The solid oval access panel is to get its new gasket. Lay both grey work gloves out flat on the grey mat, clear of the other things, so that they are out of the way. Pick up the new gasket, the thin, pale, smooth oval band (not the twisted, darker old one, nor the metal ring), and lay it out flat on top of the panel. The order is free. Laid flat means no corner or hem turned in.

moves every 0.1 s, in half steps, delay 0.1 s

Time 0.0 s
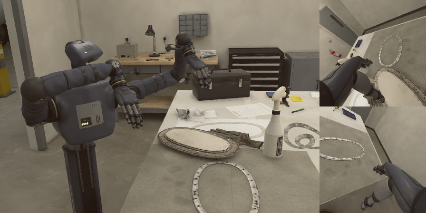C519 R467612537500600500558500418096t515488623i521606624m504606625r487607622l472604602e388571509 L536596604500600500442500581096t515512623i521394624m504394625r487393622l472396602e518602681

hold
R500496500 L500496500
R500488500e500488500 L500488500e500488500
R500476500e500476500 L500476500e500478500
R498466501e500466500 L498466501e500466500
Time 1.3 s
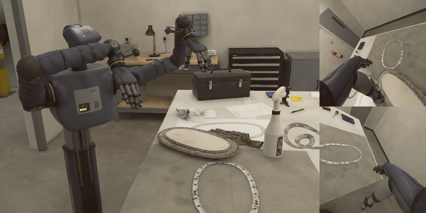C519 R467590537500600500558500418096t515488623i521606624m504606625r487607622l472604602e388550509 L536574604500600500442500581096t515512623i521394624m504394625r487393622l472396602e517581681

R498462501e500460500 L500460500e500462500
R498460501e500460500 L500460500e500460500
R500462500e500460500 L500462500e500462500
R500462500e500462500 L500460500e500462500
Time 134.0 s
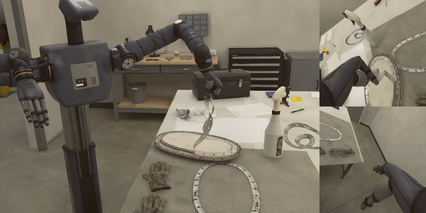C519 R394592497500600500558500418096t515488623i521606624m504606625r487607622l472604602e300561513 L551608586468595498406468488000t507440614i522476611m506452563r490457556l478458551e522534658

L533466490524506489500
L534464494524504489500
L533466496526504490500
L533466498526504490500
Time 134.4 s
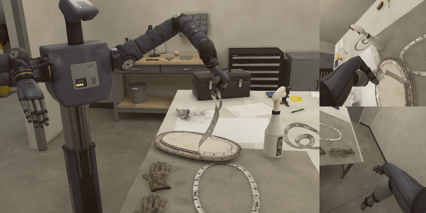C519 R393592497500600500558500418096t515488623i521606624m504606625r487607622l472604602e300561513 L559601584475595517404477487000t508440614i522476611m506452564r490457556l478458551e520526645

L533464498523502492500
L529462498521500492500
L526458497519500495500e497494463
L523458498516500498500e502504471
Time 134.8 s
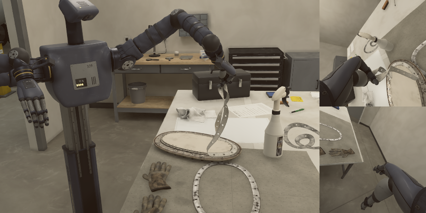C519 R394592497500600500558500418096t515488623i521606624m504606625r487607622l472604602e300561513 L566593585481592533402485485000t508440614i522476611m506452564r490457556l478458551e519523636

L516456498511500502500e499500481
L508454499506498504500
L495454498497496510500
L483456495492494512500
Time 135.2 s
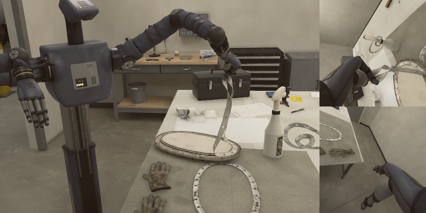C519 R394592497500600500558500418096t515488623i521606624m504606625r487607622l472604602e300561513 L569583584478589539403484483000t508440614i522476611m506452564r490457556l478458551e518522633

L474460493491492510500
L471470490492490507500
L481484494
hold
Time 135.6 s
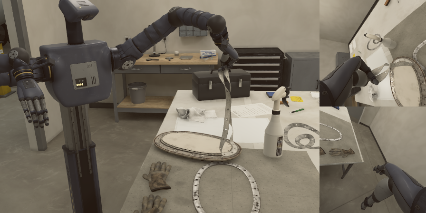C519 R393592497500600500558500418096t515488623i521606624m504606625r487607622l472604602e300561513 L563576582470590531405476478000t508440614i522476611m506452564r490457556l478458551e517520634

hold
hold
hold
L500500500
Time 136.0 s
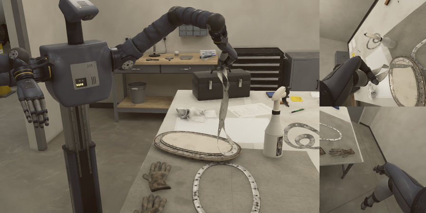C519 R394592497500600500558500418096t515488623i521606624m504606625r487607622l472604602e300561513 L563575582470590531405476478000t508440614i522476611m506452564r490457556l478458551e517520634

hold
hold
hold
hold
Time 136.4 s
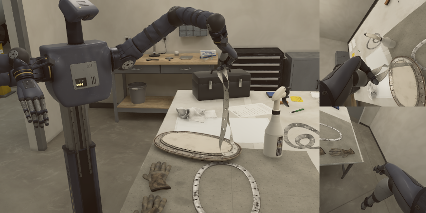C519 R393592497500600500558500418096t515488623i521606624m504606625r487607622l472604602e300561513 L563575582470590531405476478000t508440614i522476611m506452564r490457556l478458551e517520634

hold
hold
Li502509493
hold
